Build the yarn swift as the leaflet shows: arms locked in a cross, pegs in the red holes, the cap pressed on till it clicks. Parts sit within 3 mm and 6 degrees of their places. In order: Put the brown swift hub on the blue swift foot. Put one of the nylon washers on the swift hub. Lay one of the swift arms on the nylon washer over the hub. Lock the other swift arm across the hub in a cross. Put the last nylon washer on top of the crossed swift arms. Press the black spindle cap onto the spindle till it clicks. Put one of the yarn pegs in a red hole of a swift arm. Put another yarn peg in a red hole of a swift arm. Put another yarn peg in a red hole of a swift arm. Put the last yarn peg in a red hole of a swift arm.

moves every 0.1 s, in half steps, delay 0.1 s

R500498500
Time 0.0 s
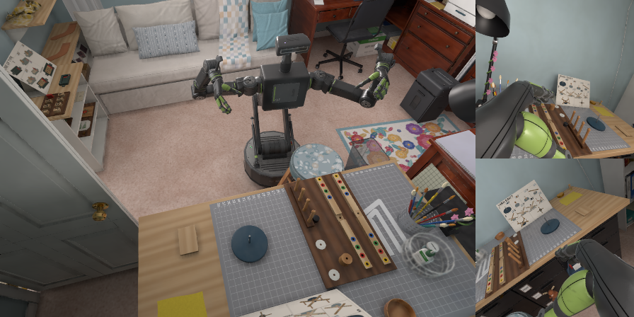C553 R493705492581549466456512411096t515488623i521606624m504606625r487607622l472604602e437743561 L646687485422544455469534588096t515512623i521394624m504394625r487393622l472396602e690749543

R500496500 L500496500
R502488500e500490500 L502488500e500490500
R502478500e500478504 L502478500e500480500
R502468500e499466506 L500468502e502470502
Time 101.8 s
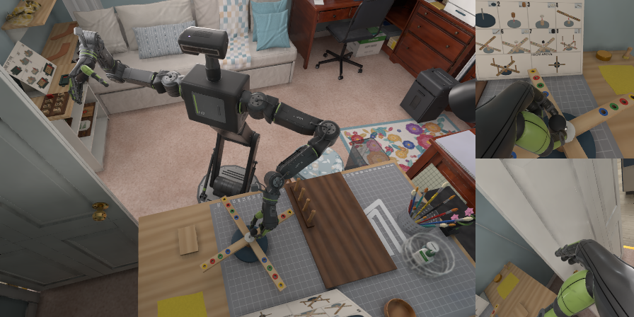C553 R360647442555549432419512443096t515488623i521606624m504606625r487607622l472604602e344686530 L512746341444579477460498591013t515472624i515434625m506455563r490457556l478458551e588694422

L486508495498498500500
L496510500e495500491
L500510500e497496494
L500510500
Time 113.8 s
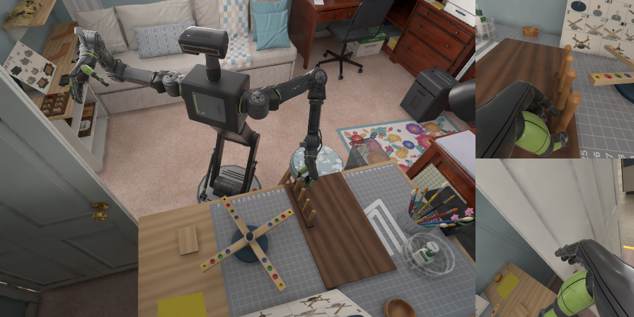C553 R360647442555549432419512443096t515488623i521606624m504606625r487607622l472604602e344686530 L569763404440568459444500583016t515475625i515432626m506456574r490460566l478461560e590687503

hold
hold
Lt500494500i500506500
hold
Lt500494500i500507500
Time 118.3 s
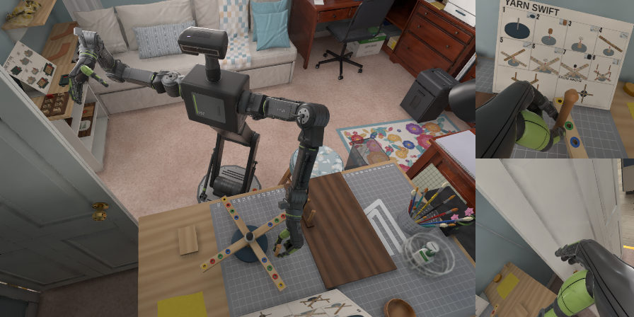C553 R360648442555549432419512443096t515488623i521606624m504606625r487607622l472604602e344686530 L535743315440569460444499583003t515467624i517443626m506455563r490457556l478458551e563657405

L505514436
L504508460t503484495i502515494
L504500482
hold
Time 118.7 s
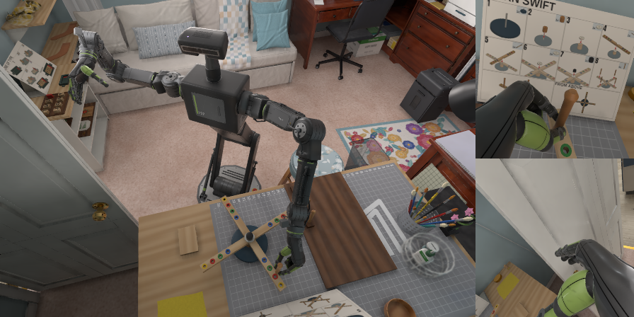C553 R360647442555549432419512443096t515488623i521606624m504606625r487607622l472604602e344686530 L535746305440569460444499583003t515467625i516443626m507455563r490457556l478458551e562664401

hold
hold
hold
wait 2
L500496504
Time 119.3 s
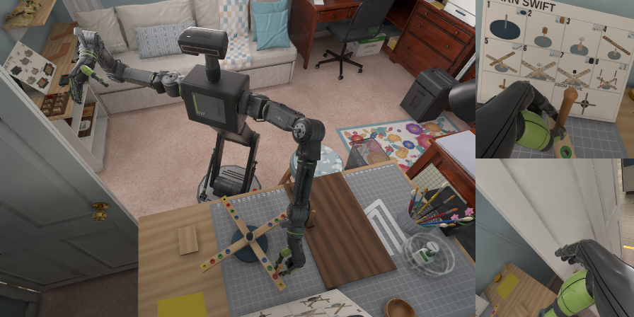C553 R360647442555549432419512443096t515488623i521606624m504606625r487607622l472604602e344686530 L535746305440569460444499583003t516467625i516443626m507455563r490457556l478458551e561664401

hold
hold
hold
L493500493496500498500
L487502489494500495500
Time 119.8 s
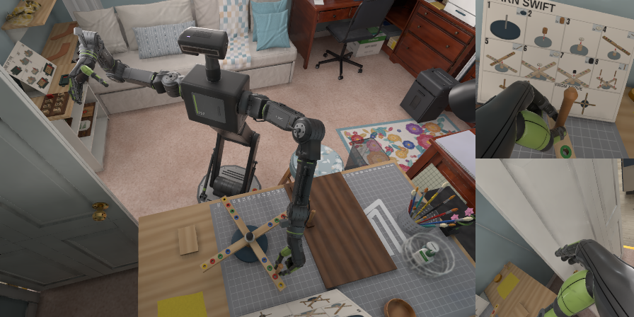C553 R360647442555549432419512443096t515488623i521606624m504606625r487607622l472604602e344686530 L535746305440569460444500583003t516467625i516443626m507455563r490457556l478458551e560664400

L489506491
L496510496
L500512498
L502510500
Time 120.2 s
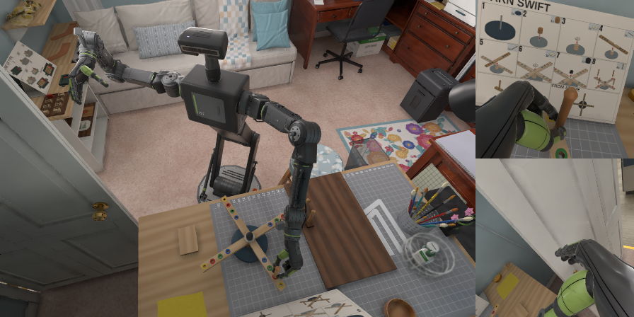C553 R360648442555549432419512443096t515488623i521606624m504606625r487607622l472604602e344686530 L533747303441570458444502583003t516467625i516443626m507455563r490457556l478458551e558665398

L502506502
hold
hold
L502504502498500502500
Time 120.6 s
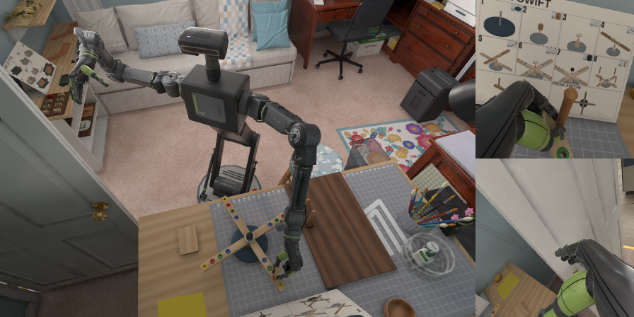C553 R360647442555549432419512443096t515488623i521606624m504606625r487607622l472604602e344686530 L533749303441569458444502583003t516467625i516443626m507455563r490457556l478458551e557666397

L502512504t501488496i502511496
L502510504t500496499i500504499
Lt500501500i500499500
Lt500503500i500497500
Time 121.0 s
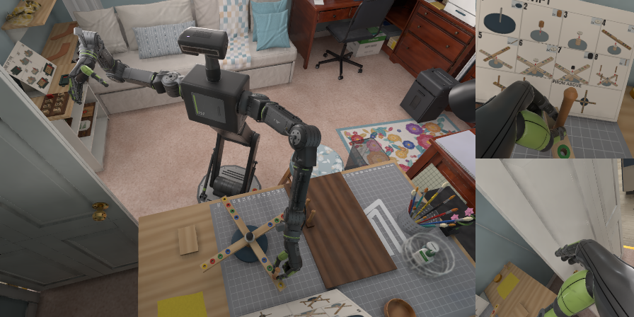C553 R360647442555549432419512443096t515488623i521606624m504606625r487607622l472604602e344686530 L533751303441569458444503583003t516467625i516443626m507455563r490457556l478458551e558668397

Lt500505500i499495500
Lt500510499i499488499m500502503r500500503l500502504
Lt499506500i499491500m500503505r500501504l500501503
Lt500502500m500500506r500502507l501502506
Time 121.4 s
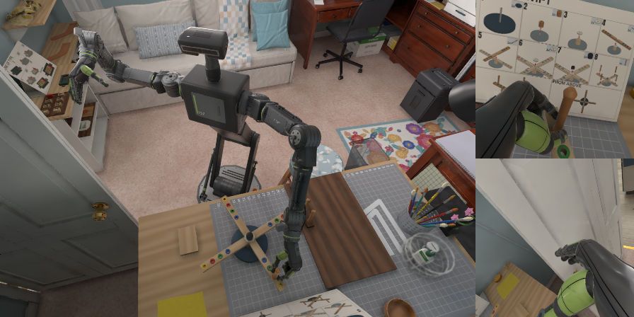C553 R360647442555549432419512443096t515488623i521606624m504606625r487607622l472604602e344686530 L533751303441569458444503583012t516473625i515437626m507456564r490458556l478459552e558668397

L504496502t500499500i500499500m500500504r500501504
L513482509r500500504l500500503
L524466519m500500502r500500502l500500502
L528450523i500501500m500500502r500500502
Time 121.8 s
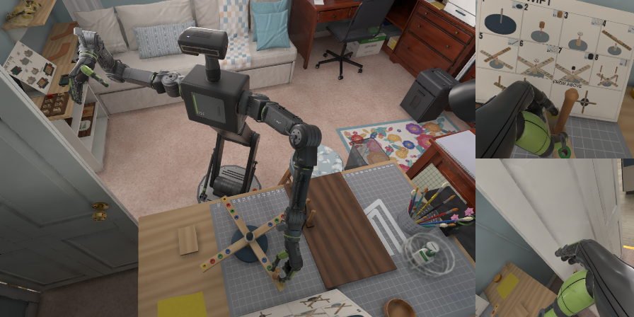C553 R360647442555549432419512443096t515488623i521606624m504606625r487607622l472604602e344686530 L534750304441569458444503583016t515475624i515431626m507457569r490459563l478461557e559667398

L524440525m500500502r500500502
L526440545m500500502l501500501
L531452570502500498500m500500502r500501501
L537470590504500496500m500500502
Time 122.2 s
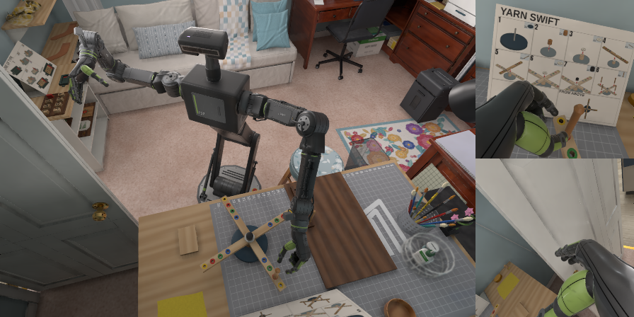C553 R360647442555549432419512443096t515488623i521606624m504606625r487607622l472604602e344686530 L540738310441569457444503583016t515475624i515431626m507457572r490459565l478461559e565658406

L540486599504502496500e532454564
L544496601504502496500m499499502e535466566
L544498599
L544500601502502496500
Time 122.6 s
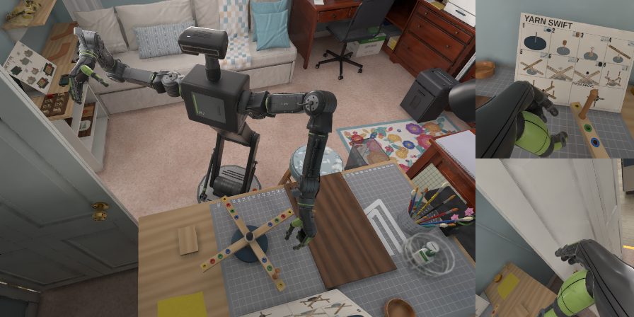C553 R360647442555549432419512443096t515488623i521606624m504606625r487607622l472604602e344686530 L549734330443571459444502583016t515475624i515432626m506457574r490460566l479461559e572647420

L544500601502502496500
L544500601504500496500
L542500599
L544498599502502496500
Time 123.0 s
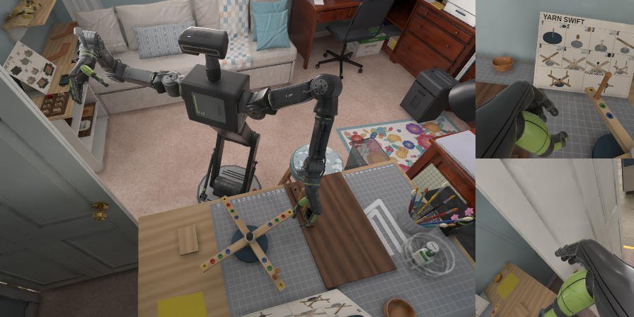C553 R360647442555549432419512443096t515488623i521606624m504606625r487607622l472604602e344686530 L559734351445573460443502582016t515475624i515432626m506457574r490460566l479461559e579643436

L546498601504502496500
L546500601504502496500
L546506599504500496500
L545518595504500496500e502496562
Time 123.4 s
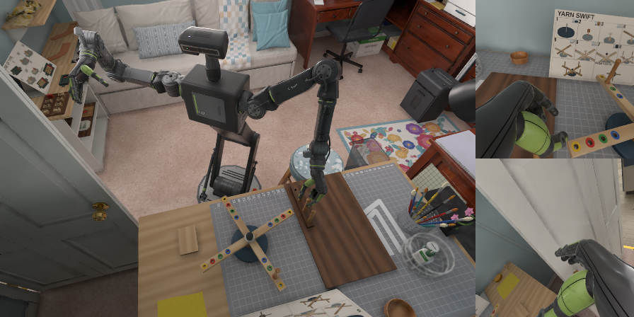C553 R360647442555549432419512443096t515488623i521606624m504606625r487607622l472604602e344686530 L569735376446575462444501583016t515475624i515432626m506457574r490460566l479461559e583640460

L541534589505502494500e502500536
L531558570504502496500e515520508
L521574546504500498500
L510568521504500498500
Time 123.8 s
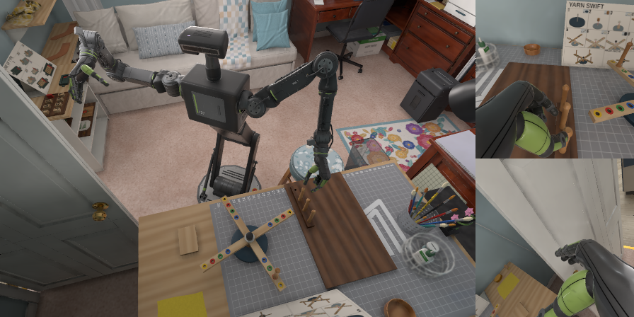C553 R360647443555548432419512443096t515488623i521606624m504606625r487607622l472604602e344686530 L576742392448577463444501583016t515475624i515432626m506457574r490460566l479461559e584642464

L505550507
L500526500
L500506500500500498500
hold
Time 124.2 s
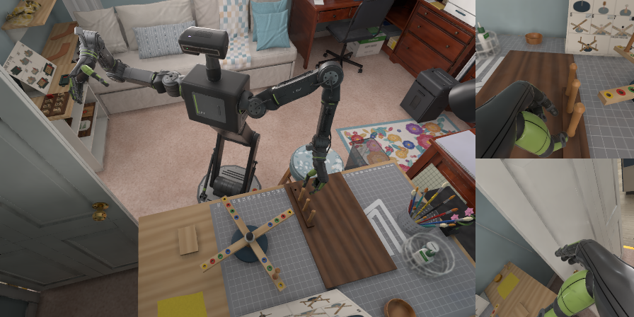C553 R361647442555549432419512443096t515488623i521606624m504606625r487607622l472604602e344686530 L578753395448578465444500583016t515475624i515432626m506457574r490460566l479461559e589649460

hold
L489514493
L480530484
L478534482
